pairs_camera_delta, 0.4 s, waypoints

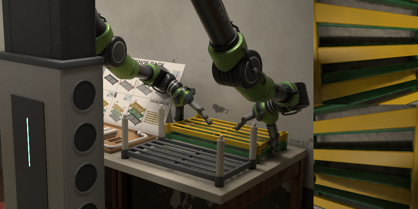R 340 116 1686, -18 79 59, 75 50 -44, 126, tips 0 -75 145, 12 76 146, -12 75 146. L 143 77 1851, 41 91 9, 65 -22 -73, 126, tips 0 75 145, 12 -75 146, -12 -75 146. Base. Camera 541, 1 -97 -22

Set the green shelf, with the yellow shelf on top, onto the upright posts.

R: position x=-6 y=-11 z=+3 rotation rx=+0.7 ry=-0.3 rz=-0.2 grip=-3 thumb thumb_x=+0 thumb_y=+0 thumb_z=+0 index index_x=+0 index_y=-4 index_z=+0 middle middle_x=+0 middle_y=-3 middle_z=+1 | L: position x=+6 y=-8 z=-8 rotation rx=+0.3 ry=+0.3 rz=+0.0 grip=-4 thumb thumb_x=+0 thumb_y=+0 thumb_z=+0 index index_x=+0 index_y=+2 index_z=+1 middle middle_x=+0 middle_y=+2 middle_z=+1 | base forward=-1 left=+0 turn_left=+0.0
